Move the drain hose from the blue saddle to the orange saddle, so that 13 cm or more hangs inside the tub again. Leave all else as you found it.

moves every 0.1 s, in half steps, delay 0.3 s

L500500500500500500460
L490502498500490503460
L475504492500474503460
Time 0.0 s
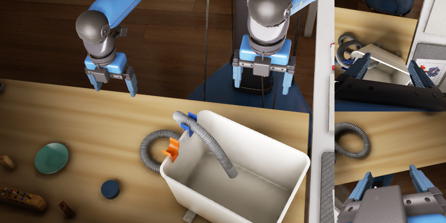C554 R438710424500600500404500529094e478650493 L530681394500600500596500471094e575648455

L463508487499462506500
L455510483498454507470
L451510481499448508500
L450512484499448508500
L450512484499448508500
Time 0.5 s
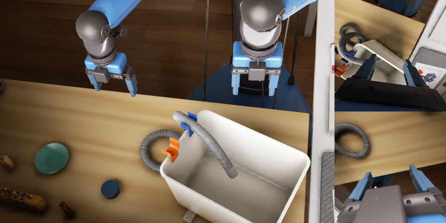C554 R438711424500600500404500529094e478650493 L522683391496600499600504497053e572647453

L452512483499448508500
L451512481499448508500
L451514481499448508500
L452514480499448508500
L453514481498448507500
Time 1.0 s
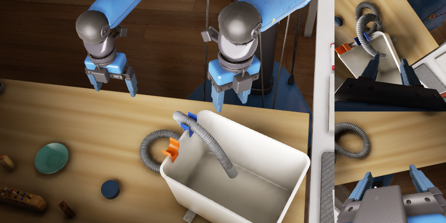C554 R438711424500600500404500529094e478650493 L510686387491600496591510541052e567645449

L459512485498452507500
L466510487498462507500
L478506492498476504500
L492502496500490503500
hold
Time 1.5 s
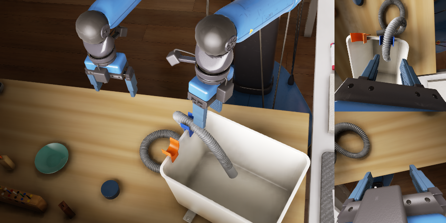C554 R438711424500600500404500529094e478650493 L497691382488599489559516579052e560642445

hold
L501502502
L500520500
L497542500499502498500
L496558498
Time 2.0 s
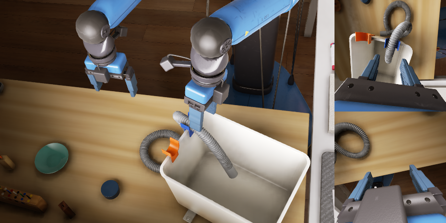C554 R438711424500600500404500529094e478650493 L496691381487599489555517582052e559641444

L495562497
L495552497
L495538497
L499518498
L500504500
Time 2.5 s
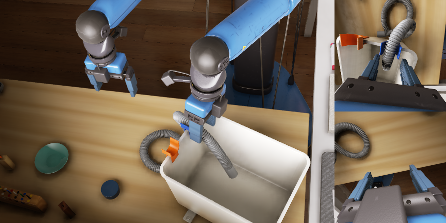C554 R438711424500600500404500529094e478650493 L495704381488599488556516581052e558641444

hold
L500500500500500500460
L500498500500500500460
L500498500500500500460
hold
L500500500500500500462
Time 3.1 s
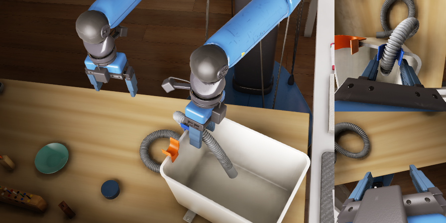C554 R438711424500600500404500529094e478650493 L494708380488599488556517581052e557640443

hold
L503498503
R501498502 L503480503
L503460503
L500452503
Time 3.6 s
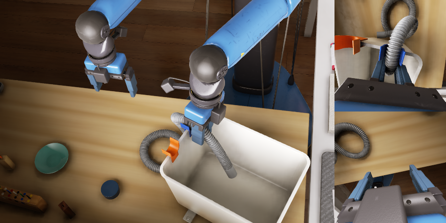C554 R438711423500600500404500529094e478650493 L494708380488599488556517581025e557640443

L500456503
L501472502
hold
hold
hold
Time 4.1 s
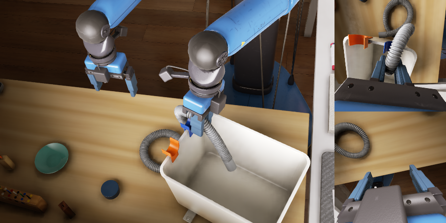C554 R438710424500600500404500529094e478650493 L494698380488599488556517581025e558641444

hold
hold
L490498482500492500500
L479500463501482502500
L468498446501476502500
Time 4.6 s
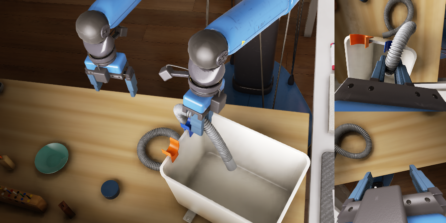C554 R438711424500600500404500529094e478650493 L494698380488599488556517581025e558641444

L465502438500472500500
L467514441500474500500
L475530454498480501500
L485534476498488501500
L495534494
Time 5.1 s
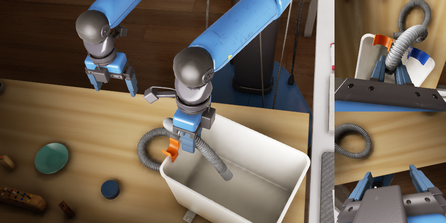C554 R438710424500600500404500529094e478650493 L487699368490599487539516591025e549632434

L500534500
L501528502
L501514502
L501506502
hold
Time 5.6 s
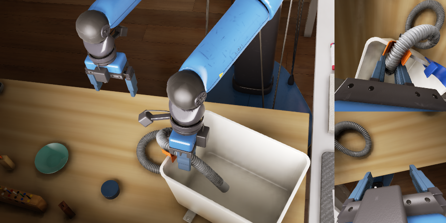C554 R438710424500600500404500529094e478650493 L484708363491599486532516593025e542622425

hold
L500500500500500500500
hold
hold
hold
L500500500
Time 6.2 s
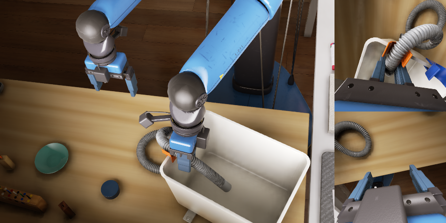C554 R438710424500600500404500529094e478650493 L484709363490599486532517593025e541621425

hold
hold
hold
L500500500500500500527
hold
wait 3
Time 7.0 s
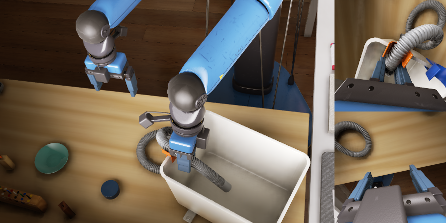C554 R438710424500600500404500529094e478650493 L484709363490599486532516593025e541621425

L500498500
hold
L503488503
L504470507
L507446512
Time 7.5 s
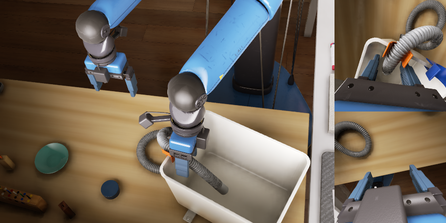C554 R438710424500600500404500529094e478650493 L484709363490599486532516593052e541621425

L509422514
L510408515
L510406515
L509420511
L505442506
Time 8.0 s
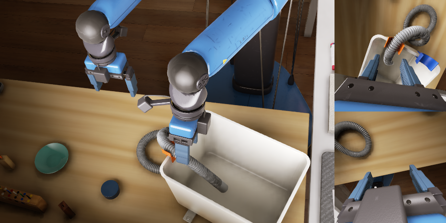C554 R438710424500600500404500529094e478650493 L486695365490598486532517593052e546628430

L503466503
hold
hold
L501500502
hold
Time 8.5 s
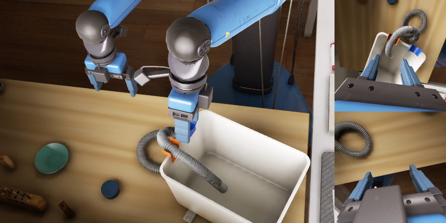C554 R438710424500600500404500529094e478650493 L487679367490598486532517593052e548631433

hold
hold
hold
hold
hold
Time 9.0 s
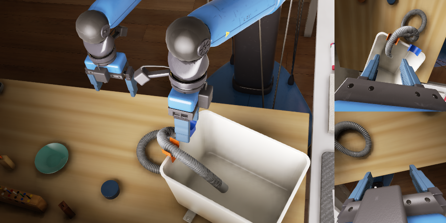C554 R438710424500600500404500529094e478650493 L487679368490599486532516593052e548631433

hold
hold
hold
hold
hold
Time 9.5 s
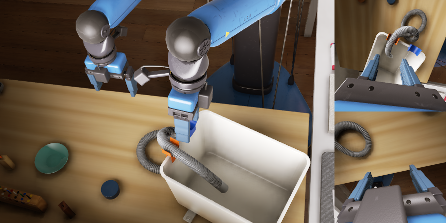C554 R438710424500600500404500529094e478650493 L487679368490599486532516593052e548631433

done
